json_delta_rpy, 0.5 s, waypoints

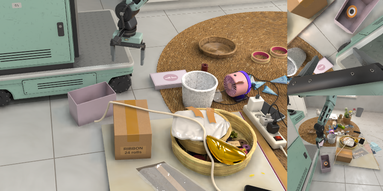R 280 -324 206, 0 0 -100, -90 44 0, 110. Camera 7 -1734 1072, 19 79 -59, 97 -22 2

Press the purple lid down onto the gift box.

{"arm": {"position": {"x": 127.9, "y": 55.6, "z": -0.4}, "rotation": {"roll": -0.1, "pitch": 0.3, "yaw": -33.9}}}
